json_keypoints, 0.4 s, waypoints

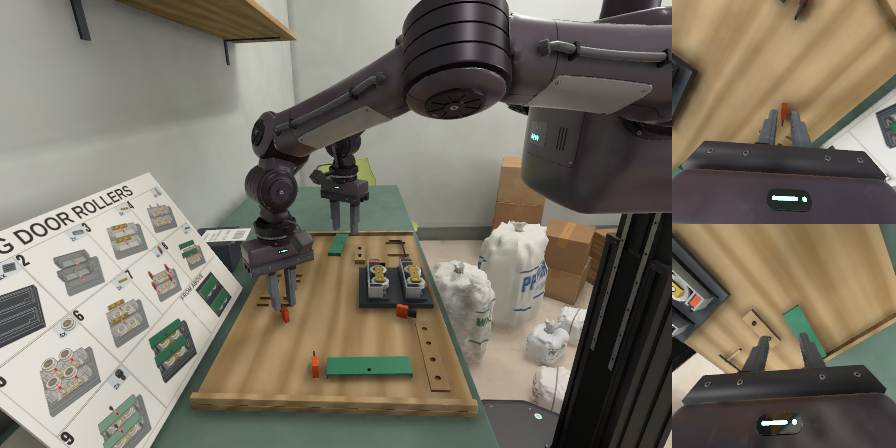R 500 -171 902, 0 0 -100, 83 -56 0, 44. L 600 105 874, 0 0 -100, 82 57 0, 18. Base. Camera 459 624 1221, 7 -93 -36, -100 -6 -4
{"right": {"points": [499.3, -171.2, 1022.4, 473.0, -153.1, 902.4, 526.1, -188.8, 902.4]}, "left": {"points": [600.1, 105.5, 993.8, 615.6, 116.5, 873.8, 584.1, 94.4, 873.9]}, "base": [0.0, 0.0, 0.000]}

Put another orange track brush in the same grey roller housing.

{"right": {"points": [531.6, -230.6, 1022.4, 499.6, -227.3, 902.5, 563.1, -234.7, 902.4]}, "left": {"points": [600.0, 104.6, 993.8, 615.7, 115.5, 873.8, 584.1, 93.4, 873.8]}}
